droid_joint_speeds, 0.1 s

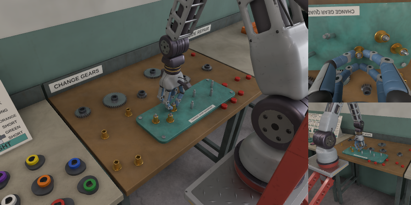R joints 4 28 130 0 21 -96, 673 -31 39, 1 0 -100, -2 100 0, 13, tips 18 -15 146, 18 14 147, -18 6 144, -18 -8 144. Torso joints 450. Base. Camera 169 477 608, 60 -50 -62, -64 -76 0

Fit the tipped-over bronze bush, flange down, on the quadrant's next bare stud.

[0.00, 0.00, 0.00, 0.00, 0.00, 0.00, 0.89, 0.000, -0.032, 0.002, 0.000, 0.031, 0.001, 0.000, 0.021, 0.003, 0.000, -0.016, 0.007, 0.000, 0.000, 0.000, 0.00]
